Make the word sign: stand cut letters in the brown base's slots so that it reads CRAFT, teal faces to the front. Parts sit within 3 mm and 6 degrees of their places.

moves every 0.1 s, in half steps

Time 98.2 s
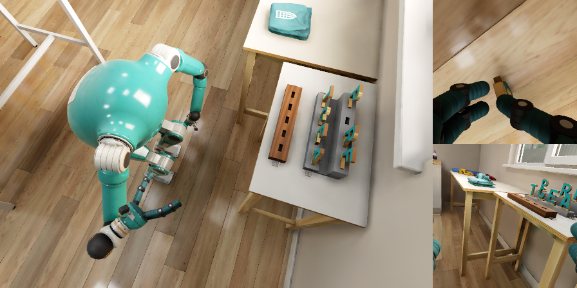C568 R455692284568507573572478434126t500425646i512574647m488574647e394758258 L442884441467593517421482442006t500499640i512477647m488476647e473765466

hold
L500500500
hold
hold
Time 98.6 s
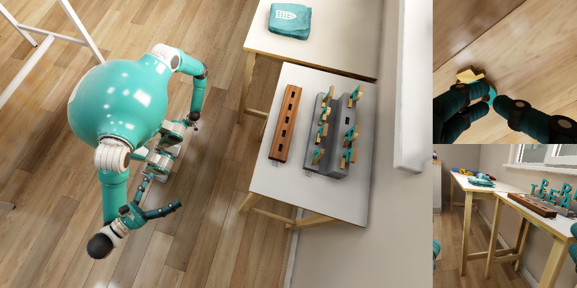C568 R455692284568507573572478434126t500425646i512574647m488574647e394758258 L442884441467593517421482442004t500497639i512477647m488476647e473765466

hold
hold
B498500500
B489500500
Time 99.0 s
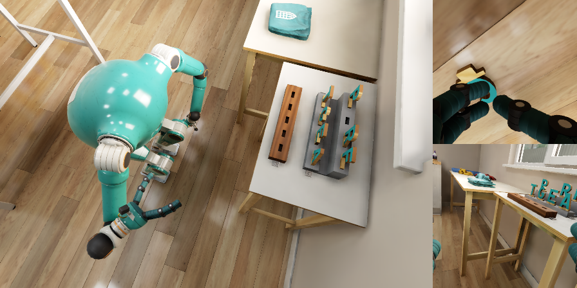C568 R455692284568507573572478434126t500425646i512574647m488574647e394758258 L442884441467593517421482442004t500497639i512477647m488476647e473765466

B474500500
B460500500
B454500500
B459500500
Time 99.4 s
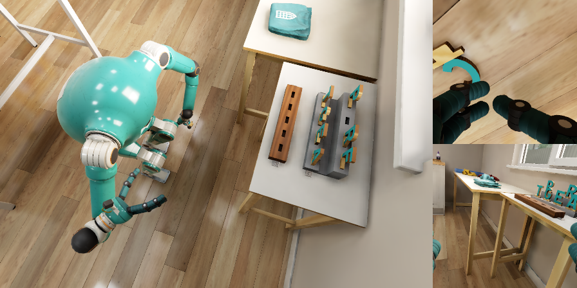C568 R440692288568507573572477435126t500425646i512574647m488574647e380758262 L428884446467593517421482442004t500497638i512477647m488476647e459765471

B471500500
hold
hold
hold
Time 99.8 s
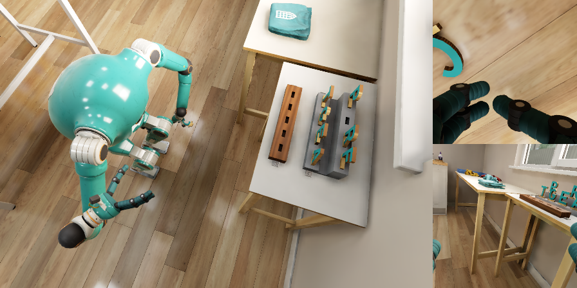C568 R433692291568507573572478434126t500425646i512574647m488574647e372758265 L420884448467593517421482442004t500497638i512477647m488476647e451765473

hold
hold
hold
hold
hold
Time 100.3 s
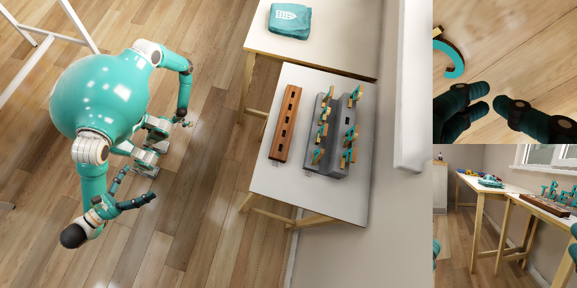C568 R434692290568507573572478434126t500425646i512574647m488574647e373758264 L421884448467593517421482442004t500497638i512477647m488476647e452765473

L495498498499496503500
L488496491499488503500
L483496487498482505500
L476494481496474508500e501498504
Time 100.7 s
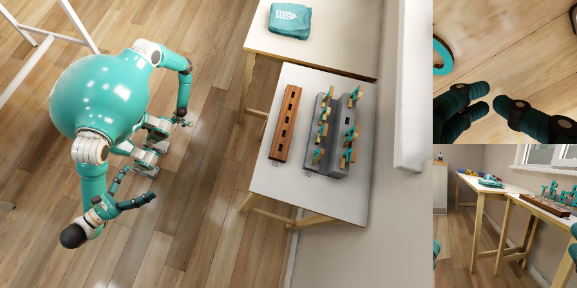C568 R434692290568507573572478434126t500425646i512574647m488574647e373758264 L418883445462592512428479434004t500497638i512477647m488476647e451765474

L474490475495466510500e504496505
L472486468496460512500e500496506
L470484462496454514500e497496510
L471482455495446515500e496494512
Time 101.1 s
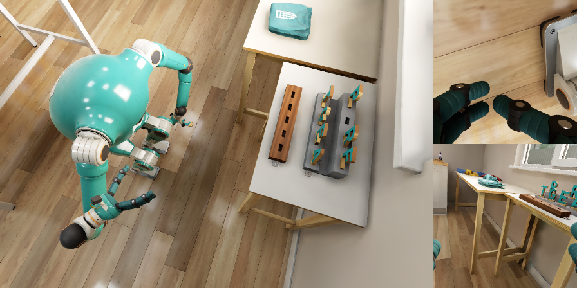C568 R434692290568507573572478434126t500425646i512574647m488574647e373758264 L412880439454589498450473418004t500497638i512477647m488476647e451764475

L479478452497440516500e496492512
L486476450500434517500e496492514
L496476446500428517500e496492514
L505476447502424516500e496492514
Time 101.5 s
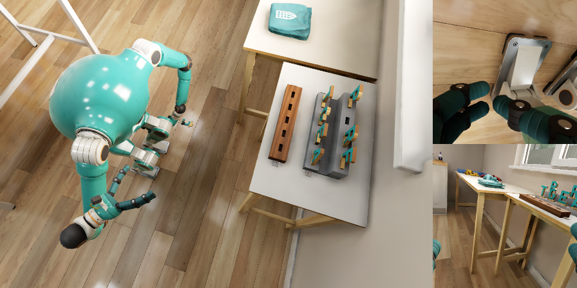C568 R434692290568507573572478434126t500425646i512574647m488574647e373758264 L409875425451582470507469405004t500497638i512477647m488477647e450763478

L517478452504422518500e495492517
L530482458507418519500e495492517
L540484464510414518500e495490517
L547490477513414519500e493490517
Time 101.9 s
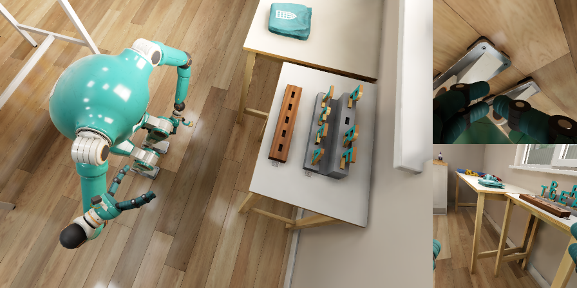C568 R434692290568507573572478434126t500425646i512574647m488574647e373758264 L417871416466579449565480427004t500497638i512477647m488477647e450761481

L552496492515412518500e491490518
L555500506519414517500e491490518
L556504520521416518500e493488517
L552508534523418517500e493488515
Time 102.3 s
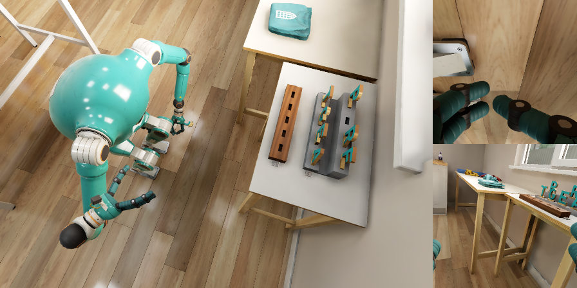C568 R434692290568507573572478434126t500425646i512574647m488574647e373758264 L430872419490584447598499480004t500497638i512477647m488477647e449758485

L542512547525420517500
L535514556527424516500
L525512563527428516500
L515510567526434514500
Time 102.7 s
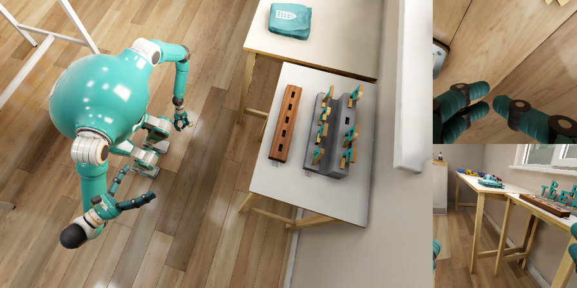C568 R434692290568507573572478434126t500425646i512574647m488574647e373758265 L437874430503592462595509530004t500497638i512477647m488477647e448756488

L507510568528440513500
L500506566528446513500
L493502560526452512500e493494511
L488502555523458511500e491494512
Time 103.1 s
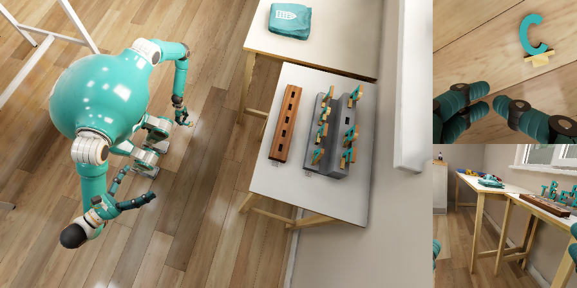C568 R434692290568507573572478434126t500425646i512574647m488574647e373758264 L436876447505599486570507571004t500497638i512477647m488477647e447754490

L485500548520464510500
L488498538515472507500
L490498531513478506500
L491498522510484505500
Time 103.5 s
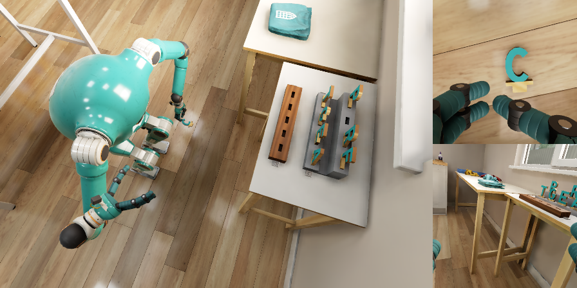C568 R434692290568507573572478434126t500425646i512574647m488574647e373758264 L434875455501600498554501584004t500497638i512477647m488477647e447753492

L494498513506490504500
L498500505503496501500
hold
hold
hold
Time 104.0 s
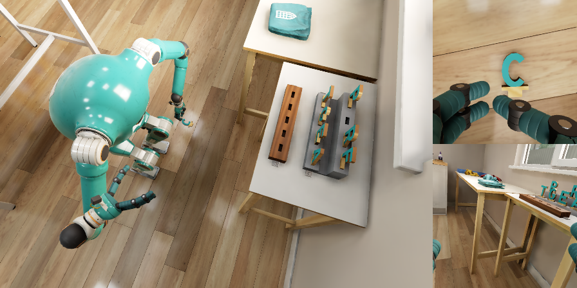C568 R434692290568507573572478434126t500425646i512574647m488574647e373758264 L433875456500600500551500586004t500497638i512477647m488477647e446753492

L501518497500498500500t500525507i500502500m500502500
L501540497500496500500
L503560497500492500500t500520505
L505572496500490500500
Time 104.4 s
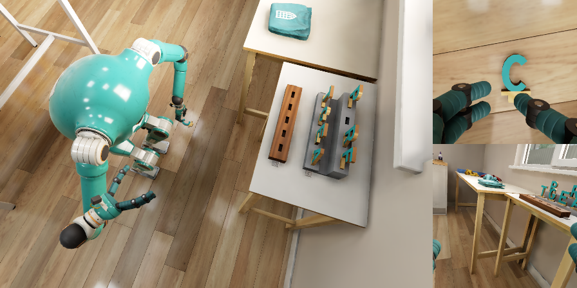C568 R434692290568507573572478434126t500425646i512574647m488574647e373758264 L433883456500600500548500588024t500520645i512478647m488478647e444758487

L505572496500490500500
L503562497500492500500
L501548497
L500534500
